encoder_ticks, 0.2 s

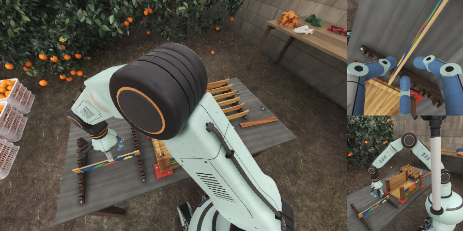R joints -43 32 94 -3 52 44, 359 360 143, -8 -1 -100, 100 1 -8, 32, tips 0 -24 147, 21 12 147, -21 12 147. Torso joints 277. Base. Head -18 52. Camera 44 186 721, 59 -20 -79, -32 -95 0
1562,2412,3119,2012,2637,2550,32,0,-24,147,21,12,147,-21,12,147,277,0,0,2048,1838,2638

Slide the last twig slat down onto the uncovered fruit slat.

1532,2475,3040,2008,2647,2587,32,0,-24,147,21,12,147,-21,12,147,277,0,0,2048,1839,2638
